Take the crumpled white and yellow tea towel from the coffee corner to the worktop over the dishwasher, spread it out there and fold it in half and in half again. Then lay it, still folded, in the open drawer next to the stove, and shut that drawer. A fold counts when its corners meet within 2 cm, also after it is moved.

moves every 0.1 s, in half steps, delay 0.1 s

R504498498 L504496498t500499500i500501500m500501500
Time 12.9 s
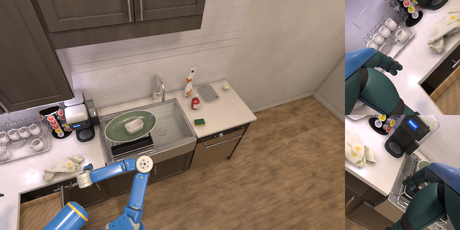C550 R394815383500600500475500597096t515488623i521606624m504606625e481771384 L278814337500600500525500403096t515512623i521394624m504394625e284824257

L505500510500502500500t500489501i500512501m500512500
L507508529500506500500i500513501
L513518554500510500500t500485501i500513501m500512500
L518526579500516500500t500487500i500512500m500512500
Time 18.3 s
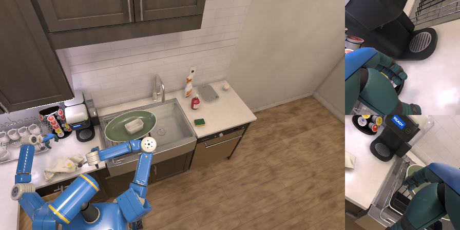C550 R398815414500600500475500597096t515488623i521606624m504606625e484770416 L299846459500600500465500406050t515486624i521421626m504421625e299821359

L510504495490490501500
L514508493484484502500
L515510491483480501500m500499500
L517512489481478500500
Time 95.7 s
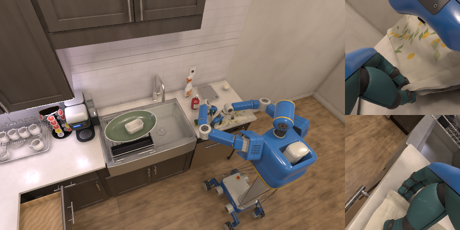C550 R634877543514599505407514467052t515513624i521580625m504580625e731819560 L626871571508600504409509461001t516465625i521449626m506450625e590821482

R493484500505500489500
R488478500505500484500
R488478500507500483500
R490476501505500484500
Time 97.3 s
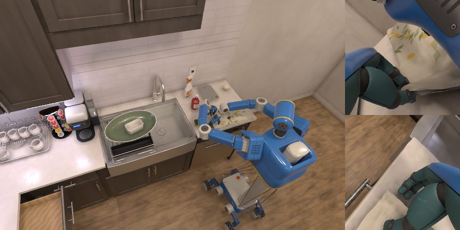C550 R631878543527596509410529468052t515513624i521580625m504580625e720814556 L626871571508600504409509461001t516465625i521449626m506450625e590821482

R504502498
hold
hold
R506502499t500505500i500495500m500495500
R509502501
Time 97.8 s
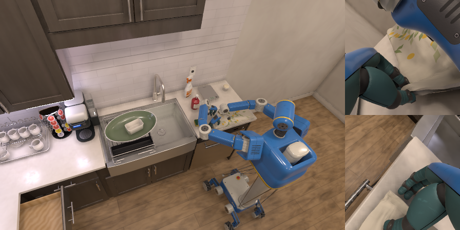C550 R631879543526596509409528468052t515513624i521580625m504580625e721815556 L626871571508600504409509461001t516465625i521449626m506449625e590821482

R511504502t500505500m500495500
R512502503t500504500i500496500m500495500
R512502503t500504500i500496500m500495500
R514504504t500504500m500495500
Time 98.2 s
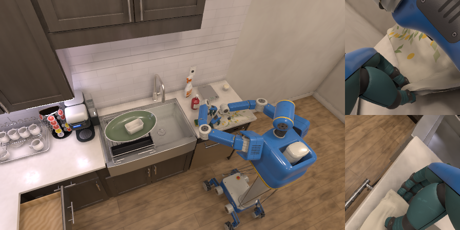C550 R631880543526596509409527468042t515518624i521575625m504575625e722816556 L626871571508600504409509461001t516465625i521449626m506449625e590821482

R513504506t500504500i500496500m500495500
R514504504t500504500m500495500
R512502503t500504500i500497501m500495500
Rt500504500i500497501m500495500
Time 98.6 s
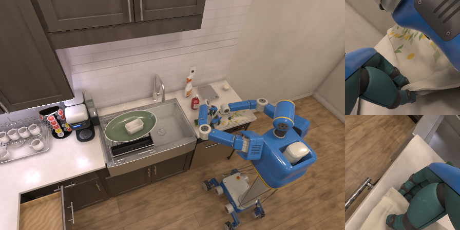C550 R633880544526596509409527468032t516523624i521570625m504568625e723816557 L626871571508600504409509461001t516465625i521449626m506449625e590821482

R508498503t500504500i500496500m500495500
R506496502t500504500i500494500m500495500
R503492499t499504500i500494500m500495500
R499486497t499505500m500495500
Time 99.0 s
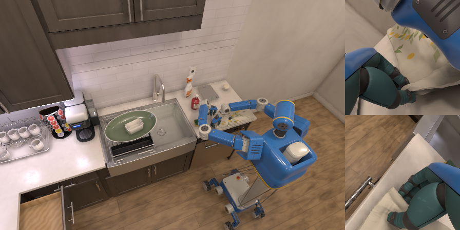C550 R634880544526596509410528468022t516527624i521566625m504562625e724816557 L626871571508600504409509461001t516465625i521449626m506450625e590821482

R499484497i500494500m500495500
R499486497t500505500i500494500m500495500
R499488497t500505500i500494500m500495500
R501490498t500505500i500494500m500494500
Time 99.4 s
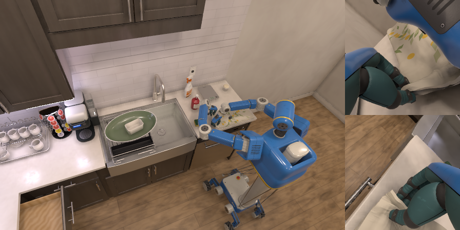C550 R633878544527596509410528468012t515532625i521560626m504557626e723815557 L626871571508600504409509461001t516465625i521449626m506450625e590821482

R501492498t500506500i500494500m500494500
R503494499t500506499i500493499m500494499
Rt500508499i500493499m500494499
Rt500504499i500493498
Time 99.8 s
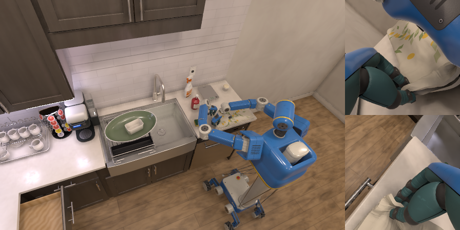C550 R633877544527596509410528468005t515534626i521554626m504552627e723814557 L626871571508600504409509461001t516465625i521449626m506450625e590821482

Rt502519494i499489496m500493496
Rt504534486i498480491m501488493
Rt506544477i497474485m501484490
hold
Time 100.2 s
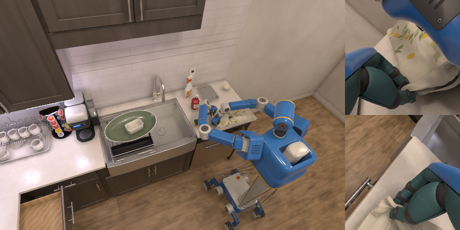C550 R633877544527596509410528468002t515534626i521551626m504551627e723814557 L626871571508600504409509461001t516465625i521449626m506450625e590821482

Ri497474486
R507492500499500504500 L506496499
R515486503498500511500 L511496502
R523480505495500516500 L517496504
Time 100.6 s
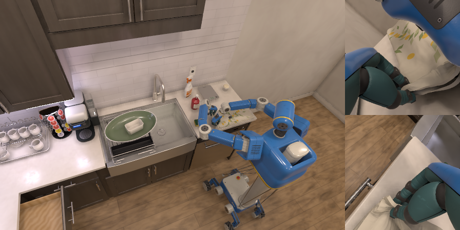C550 R633877544526596509409527468001t515535625i521551626m505551627e724814558 L626871571508600504409509461001t516465625i521449626m506450625e590821482

R527476506492500519500 L522496507
R529474507492500519500 L522494507
R526476505495500518500 L518494505
R519484503496500514500 L513494502
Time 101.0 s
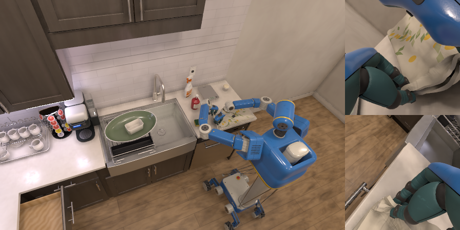C550 R637873545514599505407515467001t515535625i522551626m505551627e734816562 L629871572508600504409509461001t516465625i521449626m506450625e591821483

hold
R503496499
hold
R501496498
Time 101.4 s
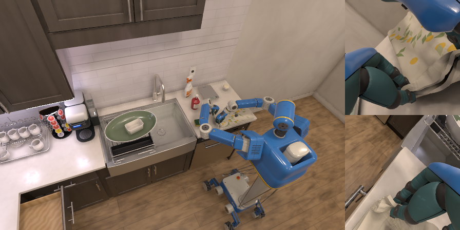C550 R639871546508600503406509467001t515535625i522551626m505551627e739817563 L631871573508600504409509461001t516465625i521449626m506450625e591821484

R504494498 L506496499
R512486503499500502500 L513486502
R523474508499500504500 L524474506e505484515
R539460514498500506500 L536458511
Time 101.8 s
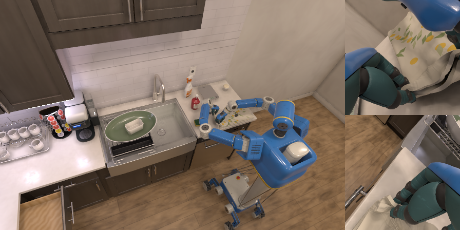C550 R639870546508600503406508467001t515535625i522551626m505551627e740817564 L631870573508600504409509461001t516465625i521449626m506450625e592821484

R548450515497500508500 L543448514
R551446517497500508500e558476514 L547444516
R548446517497500508500e553478511 L545446515
R539454514 L536456511
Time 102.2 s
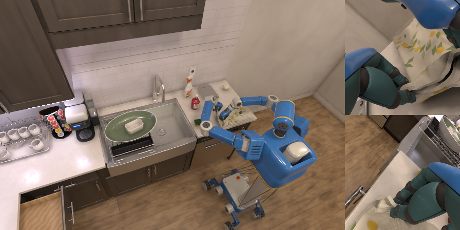C550 R647862549503600501406503467001t515536625i522551626m505551627e750814566 L639861576508600504408509461001t516465625i521449626m506450625e593817488

R528468509498500503500 L526468508
R517482504 L514482504
L504492501
hold
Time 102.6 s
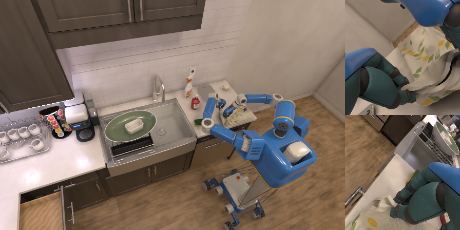C550 R653855551500600500406500467001t515536625i522551626m505551627e757811567 L644855578508600504408509461001t516465625i521449626m506450625e594814491

hold
hold
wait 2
L499498497
hold
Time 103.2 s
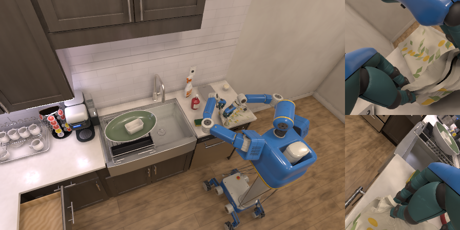C550 R653855551500600500406500467001t515536625i522551626m505551627e757811567 L644855578508600504409509461001t516465625i521449626m506450625e594814491

hold
hold
R516484505499500502500 L517484504499500502500
R531470511499500504500 L534468510
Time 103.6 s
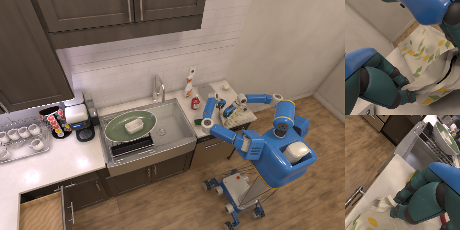C550 R653855551500600500406500467001t515536625i522551626m505551627e757811567 L644855578508600504409509461001t516465625i521449626m506450625e594814491

R553454518499500504500 L553452518499500502500
R567446522498500506500 L567446522499498502500
R575446528497500508500 L576446526498498503500e538466549
R580452528497500508500 L580452528499496504500e540464548
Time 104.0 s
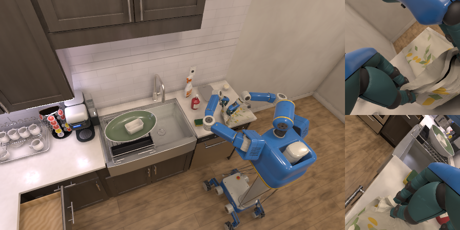C550 R662847555497600499406497467001t515536625i522551626m505551627e767809567 L652847581507600503409508460001t516465626i521449626m506450625e598810497

R583460530496500507500 L581460529501496503500e546472550
R585470532496500507500 L583470530501494503500e550478547
R585490532497500508500 L585488532499494502500e556488546
R586510530497500508500 L586508530498494503500e562494548
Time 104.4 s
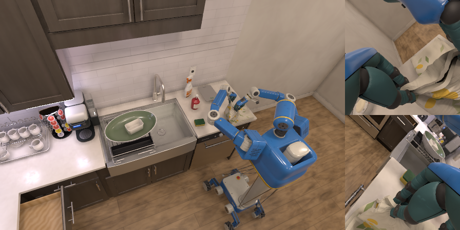C550 R678839561492600497406491467001t515536625i522551626m505551627e784807564 L668840588505600502410505457001t516465626i521449626m506450625e607804506

R581528529498500506500 L581526529499494504500e561500542
R578542530497500505500 L577540529499494504500
R572550528497500505500 L572548526501494503500
R569554526498500506500e555514464 L568554523499494502500
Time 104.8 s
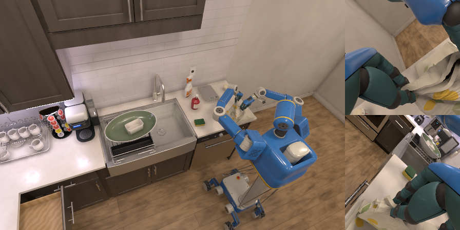C550 R694845568487599495407486467000t515536625i522552626m505551627e800810557 L685844594502600501412502453001t516465626i521449626m506450625e619803515

R566556524499500504500 L566556524501494503500
R567558522499500504500 L566556524501496503500
R562556522498500503500 L562556522501496503500
R560554522498500503500 L559554520500496500500
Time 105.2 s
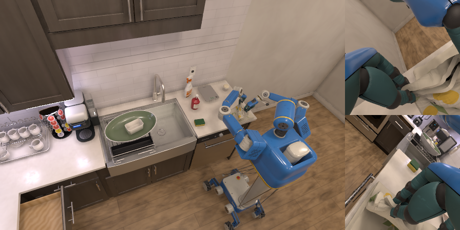C550 R708856573483598494407482467000t515536625i522552626m505551627e810813550 L699856600500600500413500450001t516465626i521450626m506450625e632808520

R548546517 L548546515500496500500
R534534510501500503500 L532534509
R517516504 L515516503
hold
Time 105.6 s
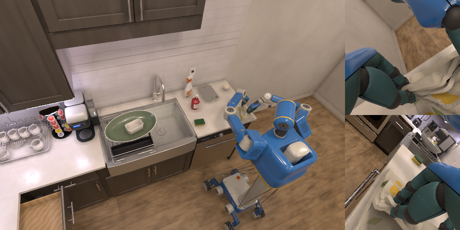C550 R718866577481598493408479467000t515536625i522552626m505551627e815817545 L709866604500600499414500448001t516465626i521450626m506450625e644813523

hold
hold
L499496497
R499498497
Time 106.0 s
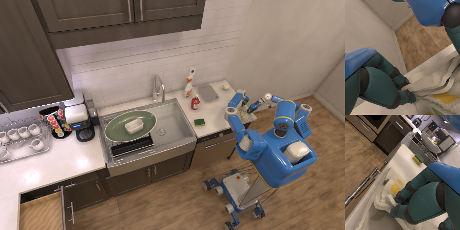C550 R719867577480598493408479467000t515536625i522552626m505551627e816817544 L709867604500600500414500448001t516465626i521450626m506450625e645813523

hold
hold
hold
R496496495 L496496495
hold
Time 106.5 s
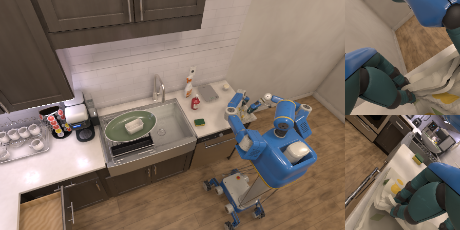C550 R719867577480598493408479467000t515536625i522552626m505551627e816817544 L710867604500600500414500448001t516465626i521450626m506450625e645813523

R495496497
hold
hold
hold
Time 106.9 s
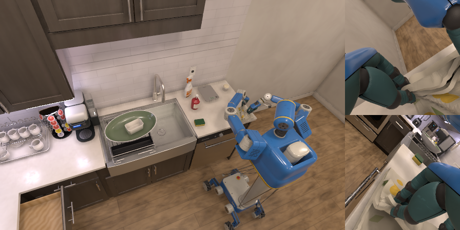C550 R718867577480598493408479467000t515536625i522552626m505551627e815817545 L709867604500600500414500448001t516465626i521450626m506450625e645813523

hold
R507502497498500506500 L506500499
R514508500496500509500 L512506500499500502500
R521514502494500513500 L515512503499500504500
R521516502496500514500 L515514503498500506500
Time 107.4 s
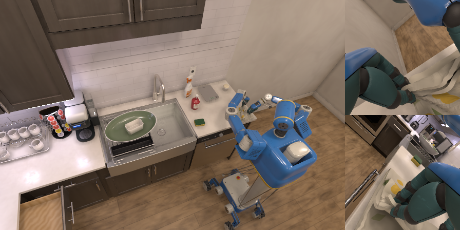C550 R720868578476597492409475468000t515536625i522552626m505552627e816818543 L711868604499600499414499448001t516465626i521450626m506450625e647813523

R521516502496500514500 L517514504
R519514500496500514500 L517512504498498503500
R519514500496500514500 L515512503498498503500
R519514500496500514500e505518489 L515512503498500503500e552492501
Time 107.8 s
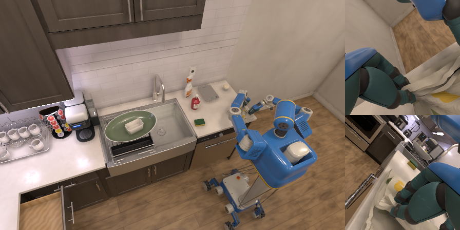C550 R724872578467594488412465469000t515536625i522552626m505552627e819822540 L714872606496600497415496448001t516465626i521450626m506450625e654814524

R516514501497500512500 L513512502499500504500e551494502
R514512500495500511500 L511510502e548496500
R510506499 L506506499e533500500
L502498497500500500500e521496502
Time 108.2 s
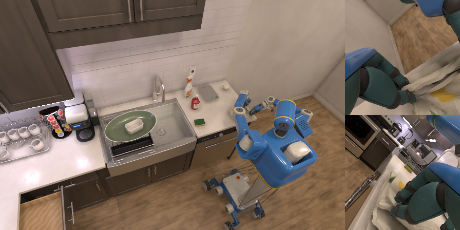C550 R727875579459590485415456470000t515537625i522552626m505552627e820825537 L717875607494600496415493448001t516465626i521450626m506450625e663813524

L499496494e512500500
hold
hold
hold
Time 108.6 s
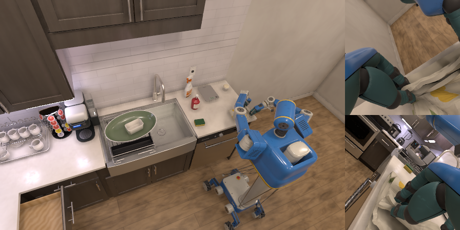C550 R727875579459590485415456470000t515537625i522552626m505552627e820826537 L717875607494600496415493448001t516465626i521450626m506450625e664813524

R499498497
hold
L497496493
hold
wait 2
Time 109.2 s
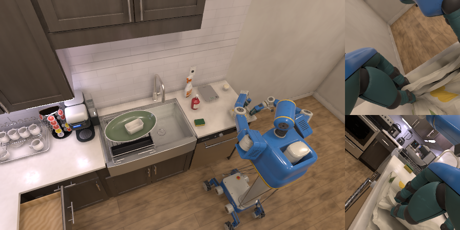C550 R727875579459590485415456470000t515537625i522552626m505552627e820826537 L717875607494600496415493448001t516465626i521450626m506450625e664813524

Rt505540479m500483490 Lt505458478
Rt504528487i498484492m500492494 Lt503470486i499515492m499504495
Rt501504497i499504498m499508497 Lt500494496i500495499m498489499
Rt500486500i500517500m499515499 Lt500512499i501480500m498484500
Rt501482500i502520500m499519499 L499496494t501516500i504479500m499480501
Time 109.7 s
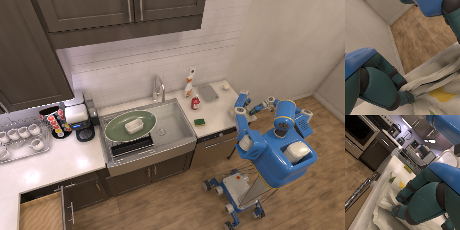C550 R727875579459590485415456470004t514538624i520556626m504557626e820826537 L717875607494600496415493448004t514464624i518446625m505444624e664813524

Rt501480501i501519499m500516500 Lt501518500i503480499m500484501
Rt501492500i500508499m500508499 Lt500508500i501492500m500492501
Rt500499500i500501500m500502500 Lt500501500i500499500m500498500
Rm500499500
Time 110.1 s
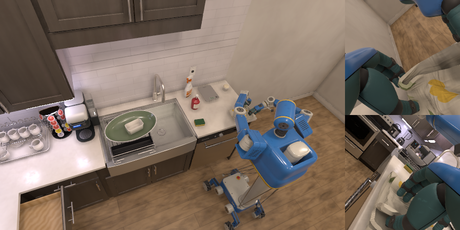C550 R727875579459590485415456470040t515519624i521574625m504573625e820826537 L717875607494600496415493448040t515481624i522425625m504427625e664813524

hold
Ri500499500
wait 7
R506482499502500497500 L504480498503500495500
R512468503504500491500 L508464498505500492500e482484502
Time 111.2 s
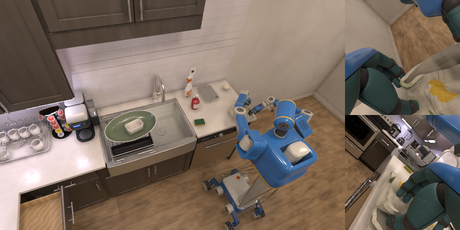C550 R728875579459590485415456470037t515521624i521572626m504573625e820826537 L717875607494600496415493448036t515479624i521428625m504427625e664813524

R515456503506500487500 L508454498508500488500e471476505
R513452502505502484500 L507452497509500487500
R507452500507504483500 L503454495508500488500
R503458499507504483500 L502460494505500489500
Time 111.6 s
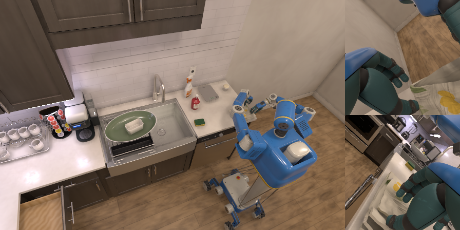C550 R731867580467594489411466470037t515521624i521572626m504573625e822819538 L720866608502600502415503448036t515479624i521428625m504427625e657809525

R499466497504504486500 L499468494503500492500
R499472497503504488500 L499474494503500495500
R499482497 L499484494502500497500
hold
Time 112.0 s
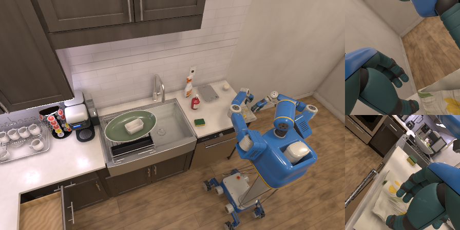C550 R731861580476597493407475471037t515521624i521572626m504573625e823812538 L720861607507600504415508448036t515479624i521428625m504427625e652807525

hold
hold
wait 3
L498496499
hold
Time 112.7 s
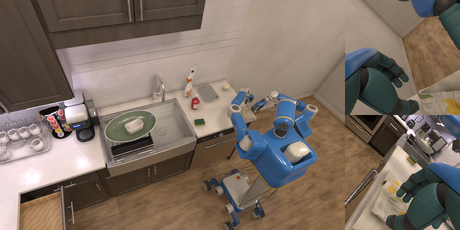C550 R731861580477597493407475471037t515521624i521572626m504573625e823812538 L720861607508600504415509448036t515479624i521428625m504427625e651807525

hold
L499498494
hold
R498498496501498498500t500505500i500494500m500495500 L487498491
R493500496 L467498481500502500500
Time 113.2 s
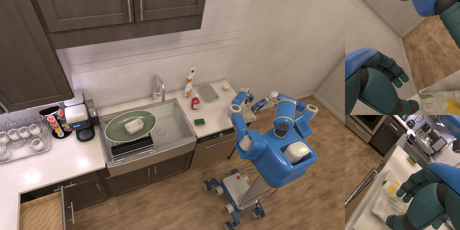C550 R731861580477597493407475471037t515521624i521572626m504573625e823812538 L720861607508600504415509448036t515479624i521428625m504427625e652807525

R490502493501498498500i500494500m500495500 L442500472499504502500
R487504491501496498500t500504500i500494500m500495500 L421502460498508503500
R485506490t500504500i500494500m500495500 L413504450498508503500e409498474
R484508492501498498500t500504500i500494500m500495500 L417506441498508503500
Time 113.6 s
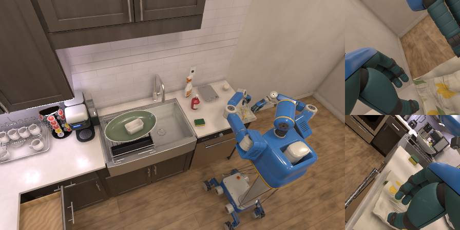C550 R730862580478597493408477469025t515526624i521565626m504567625e822812539 L710861603506600503413507450036t515479624i521428625m504427625e639808523

R482510491502498497500t500504500i500494500m500495500 L429512430498508503500
R483514489t500504500i500494500m500495500 L443516419497508505500
R482516488501498496500t500504500i500494500m500495500 L459518413497508505500
R480518487t500505500i500493500m500495500 L471518409497508505500e439488462
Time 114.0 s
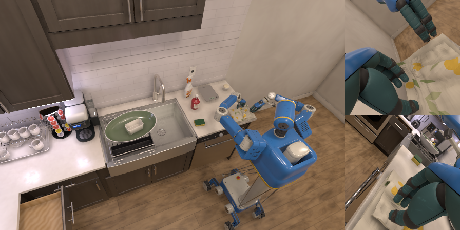C550 R727865578479598493408478468014t515531624i521558626m504561625e820814541 L695864590504600502411504455036t515479624i521428625m504427625e620807515

R481518490501500498500t500505500i500494500m500495500 L478522416497508505500
R485522490501500498500t500505500m500495500e490508508 L483524434
R490526493501500498500t500505500m500495500 L490528457496504502500
R495530497t500505500m500496500 L495532478
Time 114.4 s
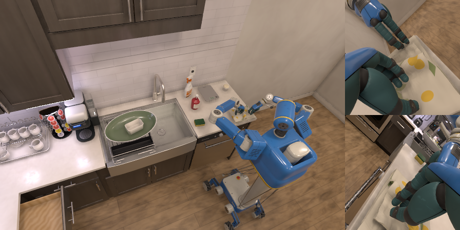C550 R723869577481598493408480467002t516536624i521552626m504555625e818817542 L690869574501600501409501459036t515479624i521428625m504427625e610806508

R498534499t500505500 L498534492
R501532498t500504499i499497499m500498499 L499534497500500500500
R499524497t501514495i499491496m500495498 L499524497
Rt503528486i497477489m501490495
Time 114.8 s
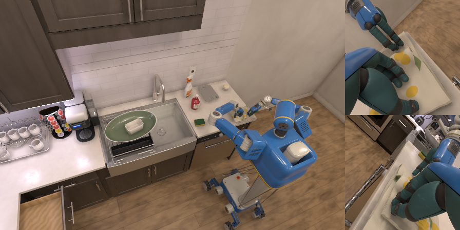C550 R723876577482598493408480467000t515540625i521551626m504551625e817820542 L690876571500600499408500460036t515479624i521428625m504427625e609810507

Rt505536479i496472484m501488493
Ri496473485
Rt506532481
Rt506530482
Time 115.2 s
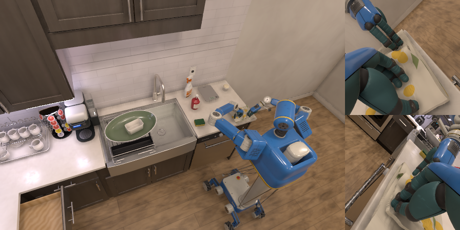C550 R723878576482598493408481467000t514546622i522548625m505547624e817821542 L690878571500600500408500460036t515479624i521428625m504427625e609811507

R501498498
R510498499
R518498502 Lm500500501
R522496503
R524496504
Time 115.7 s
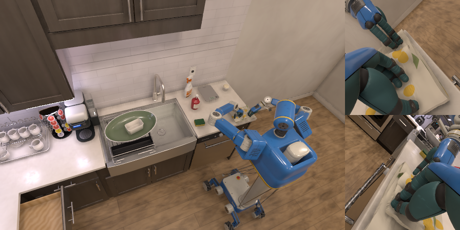C550 R725878577482598493408481467000t514546622i522547625m505547624e818820542 L690878571500600500408500460036t515479624i521428625m504427625e609811507

R524496504 Li499500500m500501500
R524496504
R521492502
R518482502
